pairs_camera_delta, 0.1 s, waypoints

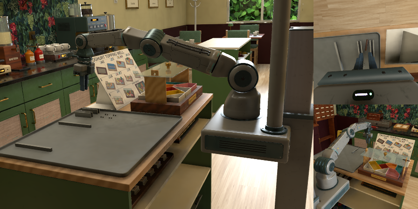R -350 -81 1582, -9 94 33, 38 -28 88, 15. Base. Camera 493, -4 -96 -28

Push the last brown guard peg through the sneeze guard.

position x=+4 y=+66 z=+20 rotation rx=+0.4 ry=-1.8 rz=+1.0 | base forward=+0 left=+0 turn_left=+0.0
